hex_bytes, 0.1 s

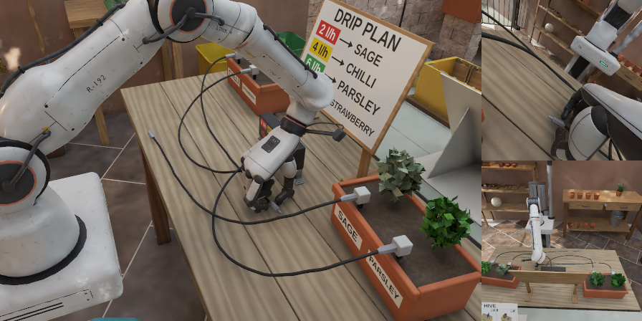R 74 685 739, 5 100 -7, -85 1 -52, 9, tips 24 45 154, 25 88 157, 9 62 105, -14 57 93, -30 56 84. Base. Camera 683, 0 59 81, 100 0 0

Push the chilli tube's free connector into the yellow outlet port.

800800800800800800F8180180F8018077E67FF800800800800800800800800800800800800
